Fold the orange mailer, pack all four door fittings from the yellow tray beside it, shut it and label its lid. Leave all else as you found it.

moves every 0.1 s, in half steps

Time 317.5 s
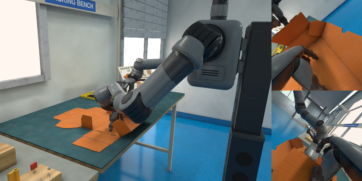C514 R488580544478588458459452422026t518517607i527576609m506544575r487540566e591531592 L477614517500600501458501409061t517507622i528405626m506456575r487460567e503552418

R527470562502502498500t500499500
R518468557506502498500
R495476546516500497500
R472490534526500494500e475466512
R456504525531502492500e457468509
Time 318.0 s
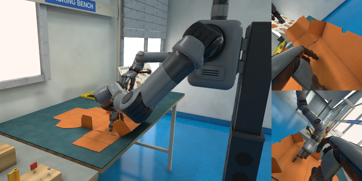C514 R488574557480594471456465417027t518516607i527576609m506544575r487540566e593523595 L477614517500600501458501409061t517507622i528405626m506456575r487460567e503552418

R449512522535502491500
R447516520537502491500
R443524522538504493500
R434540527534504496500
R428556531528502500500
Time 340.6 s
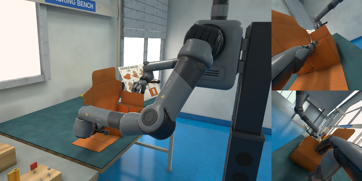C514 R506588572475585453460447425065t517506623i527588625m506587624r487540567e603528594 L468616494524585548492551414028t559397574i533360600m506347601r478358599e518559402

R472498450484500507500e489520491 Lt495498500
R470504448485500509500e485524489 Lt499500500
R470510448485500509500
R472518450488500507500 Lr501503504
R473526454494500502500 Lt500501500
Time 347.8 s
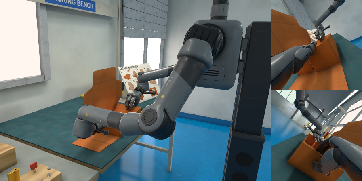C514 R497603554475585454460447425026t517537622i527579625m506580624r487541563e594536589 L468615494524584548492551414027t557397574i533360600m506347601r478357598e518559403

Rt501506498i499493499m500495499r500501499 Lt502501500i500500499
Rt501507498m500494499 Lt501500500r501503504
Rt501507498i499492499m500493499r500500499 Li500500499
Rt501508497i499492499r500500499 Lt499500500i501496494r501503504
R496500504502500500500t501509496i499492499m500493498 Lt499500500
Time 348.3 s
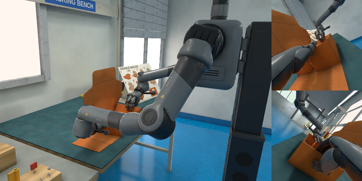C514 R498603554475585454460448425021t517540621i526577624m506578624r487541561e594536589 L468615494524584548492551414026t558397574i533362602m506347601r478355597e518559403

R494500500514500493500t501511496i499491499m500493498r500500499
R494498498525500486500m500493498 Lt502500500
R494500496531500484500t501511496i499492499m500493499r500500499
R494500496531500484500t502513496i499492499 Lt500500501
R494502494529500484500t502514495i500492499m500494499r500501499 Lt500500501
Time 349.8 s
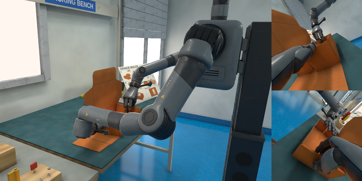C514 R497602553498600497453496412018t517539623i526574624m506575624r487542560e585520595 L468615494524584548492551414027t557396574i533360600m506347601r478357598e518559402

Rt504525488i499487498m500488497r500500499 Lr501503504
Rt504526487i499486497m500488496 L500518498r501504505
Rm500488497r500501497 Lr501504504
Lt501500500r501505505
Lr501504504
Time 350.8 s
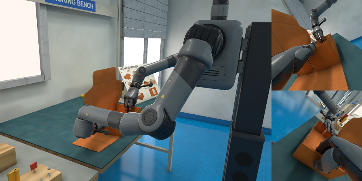C514 R497603553494599491453489412012t516543621i526572624m506572624r486542557e587521595 L468615494524584548492551414027t557397574i533360600m506347601r478355597e518559402

R498502504477500512500 Lt502501500r501504505
R498500504475500512500 Li500497496r501504505
R498500504475500514500 Lt503501500r501504505
R498502504475500514500 Lt503501500i501495494r501504505
R498502504475500512500t505521490i499485497m500487495r500500499 Lt503501500r501504504
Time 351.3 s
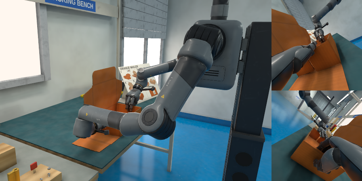C514 R497603554483594471456466417011t517546620i526572625m506573625r486542557e593528593 L468615494524584548492551414027t558397574i533361601m506347601r478355596e518559402

R498500504475500512500 Lr501503504
R496502502475500512500 Lr501504505
R496502502479500512500t504517491m500486494e499522488 Lt499500500
R496500500486500507500 Lt499500500r501505506
R496500500
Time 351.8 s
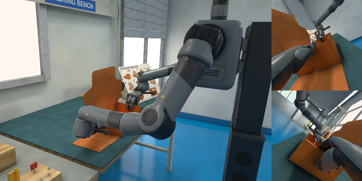C514 R498603554475585454460448425008t517547619i526572625m506572625r486542556e594535590 L468615494524584548492551414027t557397574i533360600m506347601r478355596e518559402

hold
Lr501504505
Lt500499500r501505505
Rt503515494i499487497m500490496 Lt499500500r501505505
Rt501506498i500495499m500496499 Lt497499500r501505505
Rt500499500i500501500m500501500 Lr501505505
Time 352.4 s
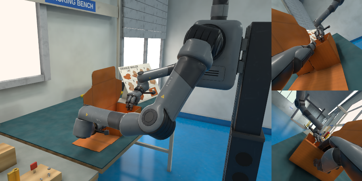C514 R497602554475585454460448425010t517546620i526572625m506572625r486542556e594534590 L468616494524584548493551414026t555396574i533360600m506347601r478357598e518559402

Lt496499500r501505505
R496502500498500500500 Lr501505505
R496504498510500493500 Lt496499501
R496504496521500486500
R494500494529500484500
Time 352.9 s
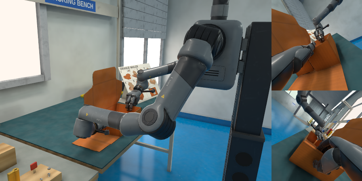C514 R497603554481591463457458420016t516542621i526574625m506575625r486542556e593532592 L468616494524585548492551414026t553396574i533360600m506347601r478359600e518559402

R494502494531500484500t501505498 Lt498500500r501503503
R496502494529500484500t501506498i500498500m500498499 Lt499500500r501502503
R494502494529500484500t501507497 Lt498499500
R494504494531500484500t501508497m500497500 Lt497499500r501502502
R494504494531500484500t501509497m500498500 Lt497499500r501501502
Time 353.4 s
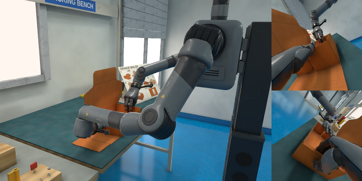C514 R497603554495599491453489412015t516542621i526573625m506574625r486542556e588522595 L468616494524585548492551414026t553395574i533360600m506347601r478358599e518559402

R494504496521500488500t501509496 Lt499500500r500500501
R496504498t501510496m500498500 Lt500501500
hold
R496504498t502511495 Lt499500500r501503503
Rt502511495 Lt502500500
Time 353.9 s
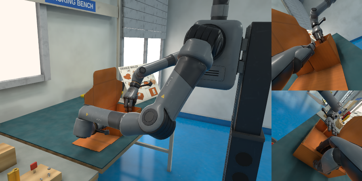C514 R497603554498600497453496412014t516543621i526573625m506573625r486542556e585520596 L468616494524585548492551414026t553396574i533360600m506347601r478355596e518559402

Rt501499500i500497499m500497499r500498507 Lr501503504
Rt502505498i499491498m500492497r500498509 Lt501500500r501503504
Rt503515493i499487497m500488496r500499504 Lt498500500
Rt504523489i499486497m500487496r500501498
Ri499489497m500490497r500500497 Lr501504505
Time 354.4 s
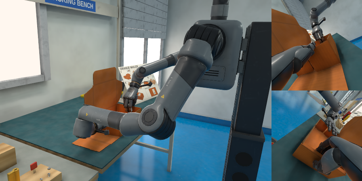C514 R497603553498600497453497412008t517542621i525566624m506567623r487542562e585520596 L468616494524585548492551414026t553396574i533360600m506347601r478355596e518559402

Rt504523489r500500497 Lt501500500r501504505
Rm500491497
R498502500r500501497
Ri499490497 Lt499500500
Rr500501498 Lr501505506
R496502500492500503500 Lt499500501i500501500r501505506
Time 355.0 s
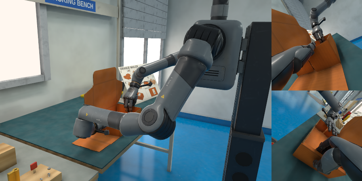C514 R497603553498600497453497412008t517543621i525567624m506568623r487542558e585520596 L468615494524585548492551414026t553396573i533360600m506347601r478355596e518559402

R498502502484500507500 Lt500500501r501505506
R498502504481500509500e516510499 Li500497496r501505506
R498502504479502510500 Lt499500500
R496500504479502510500 Lr501505505
R498500504479500510500 Lr501506506
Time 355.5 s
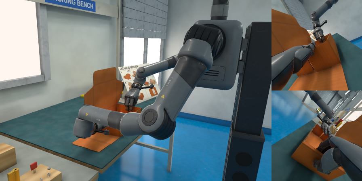C514 R497603554489598481454478414007t517543621i525567624m506567624r486543558e589523595 L468615494524584548492551414026t553396574i533361601m506347601r478356597e518559402

R498500504479500510500 Lr501505505
R498502504479502510500
R496502502484502507500 Lr501502503
Rt503519491i499488497m500489496r500500499
hold
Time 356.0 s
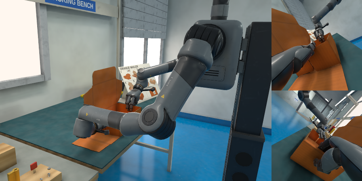C514 R497602554482593467456463418004t517547619i525567624m506568624r486543557e593529593 L468615494524585548492551414026t553396574i533361601m506347601r478356597e518559402

Lr501504504
Li500497496
Rt502515492i499491497m500491496
R496502498508500495500t501510495i500493498m500494497 Lr501503504
R496504498517500489500t501507497i500495499m500495498 Lr501503504
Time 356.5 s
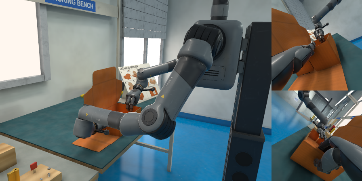C514 R497603554482593468456463418004t516547619i525566624m506567624r486543556e592528593 L468616494524584548493551414026t553396574i533360601m506347601r478357598e518559403

R496504496523500486500t501505498i500496499m500496498 Lr501503503
R496504496525500486500t501504499i500497499m500497499e479466512 Lr501503503
R496504496523500486500t501506498 Lr501502503
R496504496523500486500 L498516496r501503503
R496506496525498486500t500505498 Lr501502503
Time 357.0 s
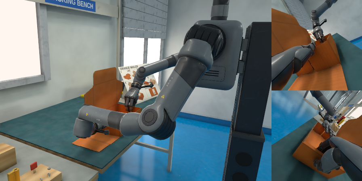C514 R497603554494599490452488413006t516546620i525567624m506568624r486542555e587520596 L468615494524585548493551414026t553396574i533360601m506347601r478356597e518559402

R496510496523498486500
R496518498515498489500t500503499 Lr501502503
R498526500
R500534500t502503499i500495499m500496499 Lr501503504
R500540502 Lr501503504
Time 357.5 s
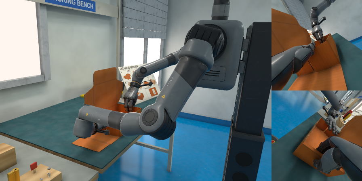C514 R497603554497600501452499412006t517545621i525566624m506567624r486542553e585518596 L468615494524585548493551414026t552396574i533360600m506347601r478354596e518559403

R500540502t501503499 Lr501503504
Lr501503504
Lt501500500r501504505
R502534504501500490500
Lt500500499r501505505
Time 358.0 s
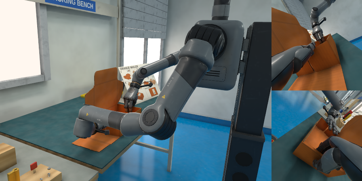C514 R497603554496600501453499412006t517544621i525566624m506567624r486542553e585519596 L468615494524585548493551414026t553395574i533360600m506347601r478354595e518559403

hold
hold
R502538504 Lt503501500r501504504
R502540504 Lr501504504
R502542504 Lt504501500r501504504
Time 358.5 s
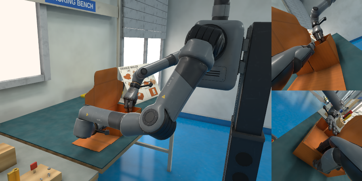C514 R497603554496600502453499412006t517544621i525566624m506566624r486542553e585519596 L468616493524585547493550414026t552395573i533360600m506347601r478358599e518559403

R502546504 Lt503501501
Lt503501501
Lt502501501
Lt500500501r501501502
hold
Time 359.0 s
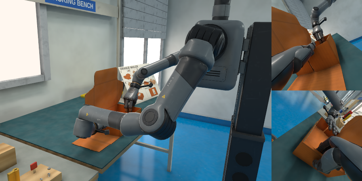C514 R497604553495600502453499412006t517543621i525565624m506566624r486542553e585519596 L468615493525585547493550414026t553396574i533360600m506347601r478358599e518559403

Lr501501501
Lr501500500
Rt500504499i500498500r500501503 Lr500499499
R502538504t500501500i500499500m500499500r500500501
R502528504t500499500i500501500m500501500r500500501 Lt500500499r500499500
R502518506m500502500r500500501e488496499 L496502502496500496500r501501502
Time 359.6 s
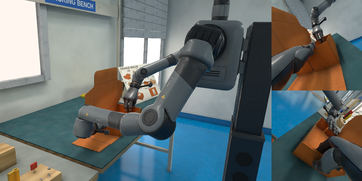C514 R497604553496600502453500412008t517541622i525566624m506566624r486541552e585519596 L468615493525585547493550414026t553395574i533360600m506347601r478354595e518559403

R502510506t500499500i500502500m500503500r500500501 L500484504496500494500r501502502
R502508506t500498500i500503500m500503500 L502458502495500492500t501500500r501501501e494484478
R502508506t500491500i501506500m500505500r500499502 L502434494495502490500t504501501r501500500e490476469
R502506504t500481502i501512501m500511501r500502508 L488440473492506501500t504501501r500499499
R502502504t500476502i501516501m500515501r500502511 L472458452487512511500t503501500
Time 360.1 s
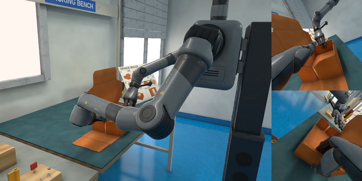C514 R497603554499600502453501412032t517528623i526576625m506577624r487541557e584517596 L467603489528587541491545411027t557397574i533360600m506347601r478356597e516555396

R500478498t500481501i501511500m500510500r500500511 L460474441485518517500
R494446494498500498500i500504500m500503500r500499512 L455484437484518521500
R491428489i500499500m500498500r500499505 L457486437484518523500i500501500
R491430481498500500500t500498500i500497500r500500501 L461486437484518523500
R469452464 L461486435482518523500i500496495
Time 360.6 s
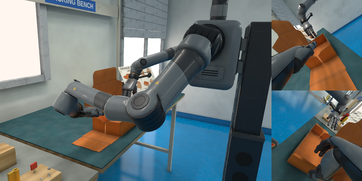C514 R495588550500600500453500412052t517513623i527582625m506581624r487541568e585512598 L455598471514596523468526409026t558397574i533363603m506347601r478356597e509546391

R450484446 L459488439484516521500
R443512438e436524479 L471494462489510513500i501495494
R450536446e440528474
R471560466e462536477 Li500501500
R493576488e480540479 L502500502500500500500
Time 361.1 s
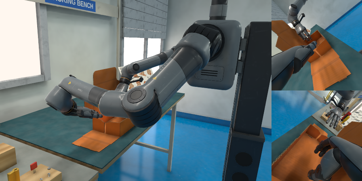C514 R483596537501600500453500412052t517513624i527581624m506581624r487541567e571518592 L450597464507598516461517410026t558397574i533362602m506347601r478356597e507542388

R504556500 Li500497496
R502522502
Li501495494
hold
hold
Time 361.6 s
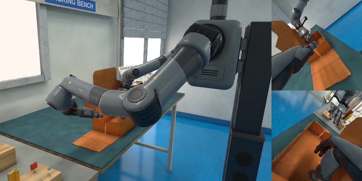C514 R483601537500600500453500412052t517513624i527581624m506581624r487541567e570522590 L450596464507598516461517410027t558397574i533360601m506347601r478356597e507542389

L502500500
hold
R502498500
R502498500
R502500500
hold
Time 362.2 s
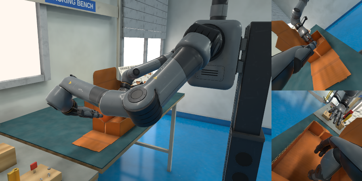C514 R484601537500600500453500412052t517513624i527581624m506581624r487541567e570522591 L450596464507598516461517410027t558397574i533360600m506347601r478356597e507542388

hold
Lt502501501i500498498m500501501
Lt517516509i499505505m500517514r501506506
Lt522543528i498519516m500563523r504538522
Lt503572542i497527520m500597495r508584510
Lt462587541i497526516m500583459r508592467
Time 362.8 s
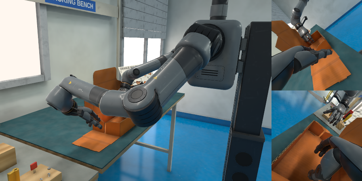C514 R484601537500600500453500412052t517513624i527581624m506581624r487541567e570522591 L450597464507598516461517410028t575452610i530382618m506434614r485424616e507542388

Lt440573522i498517509r504558449
Lt456540506
Lt480521496m500502493
Lt491509497m500501495r500500496
hold
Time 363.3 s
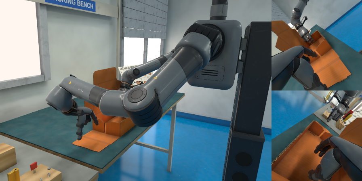C514 R484601537500600500453500412052t517513624i527581624m506581624r487541567e570522591 L450597464507598516461517410070t520512622i529394623m506457576r487460568e507542388

L500504500t496491501i499510501m500500498
L500512500498500502500t498484501i498515502
L500518500494500502500t500484496i499514498
L500520500494500502500t500487491i499512492
L500520500496500502500t500488485i499512485
